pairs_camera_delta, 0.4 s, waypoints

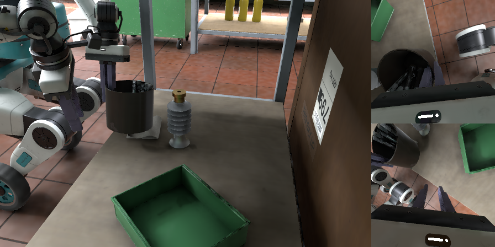R -258 -10 716, 0 68 73, 18 72 -67, 34. L -247 -81 964, -5 96 27, -96 -12 26, 8. Camera 580, 1 -85 -53

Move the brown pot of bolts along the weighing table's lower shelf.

R: position x=+0 y=+0 z=+0 rotation rx=+0.0 ry=+0.1 rz=-0.1 | L: position x=+0 y=+44 z=-67 rotation rx=-0.7 ry=+15.3 rz=+6.2 grip=-8
